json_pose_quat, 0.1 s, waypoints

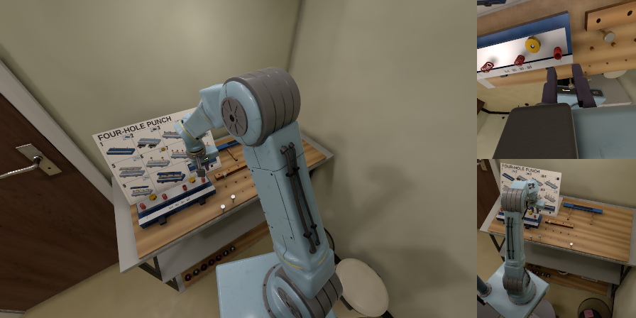R 482 226 139, 0 0 -100, 34 -94 0, 22. Head -12 45. Camera 19 168 642, 69 -14 -71, -20 -98 0
{"arm": {"position": [0.482, 0.226, 0.139], "rotation": [0.002, -0.985, -0.171, -0.001], "gripper": 0.022}, "head": [-0.204, 0.785]}

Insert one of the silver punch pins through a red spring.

{"arm": {"position": [0.489, 0.205, 0.138], "rotation": [0.001, -0.985, -0.171, 0.000]}, "head": [-0.188, 0.791]}
